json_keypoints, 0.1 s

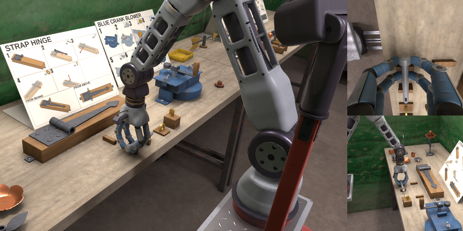R 752 -6 31, 0 1 -100, 100 0 0, 20, tips 18 -18 146, 18 18 146, -18 13 145, -18 -13 145. Base. Camera 159 788 695, 43 -76 -48, -83 -54 11
{"arm": {"points": [752.5, -7.2, 150.9, 732.2, -6.3, 31.0, 772.0, -6.2, 30.9], "thumb": [18.4, -18.1, 146.3], "index": [18.4, 17.7, 146.2], "middle": [-18.4, 13.0, 144.7], "ring": [-18.4, -13.5, 145.1]}, "base": [0.0, 0.0, 0.000]}

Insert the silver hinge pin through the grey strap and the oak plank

{"arm": {"points": [753.2, -5.1, 173.9, 740.6, -5.6, 54.0, 765.4, -4.9, 53.9], "thumb": [18.4, -0.2, 138.8], "index": [18.4, -7.4, 134.7], "middle": [-18.4, -5.6, 136.1], "ring": [-18.4, 5.1, 135.4]}, "base": [-0.1, 0.0, 0.000]}
